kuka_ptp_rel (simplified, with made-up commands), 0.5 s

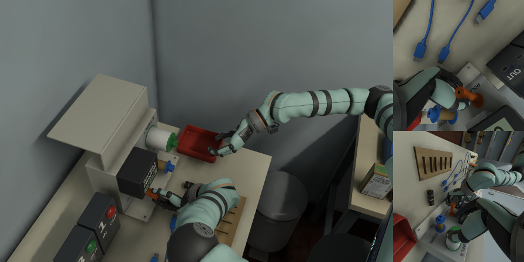R joints 36 64 -33 113 94 -39 -75, 531 -180 141, 80 17 -57, -21 98 0, 33, tips 13 16 104, 18 61 105, 4 62 105. L joints 98 15 -113 81 61 -82 -27, 599 10 70, 98 21 0, -1 7 100, 31, tips 13 -17 104, 18 -60 105, 4 -62 106. Torso joints 236. Base. Camera 245 416 968, 33 -56 -76, -84 -54 3

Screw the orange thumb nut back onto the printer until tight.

R: PTP_REL {A1 0.08, A2 -0.03, A3 -0.06, A4 0.10, A5 -0.27, A6 -0.04, A7 0.30}
R: GRIP(32.9)
L: PTP_REL {A1 -0.63, A2 5.18, A3 3.15, A4 6.32, A5 -9.56, A6 3.04, A7 10.54}
L: GRIP(32.3)
L: SET_thumb({thumb_x -1.1, thumb_y 0.4, thumb_z 0.0})
L: SET_index({index_x 0.0, index_y -0.6, index_z 1.0})
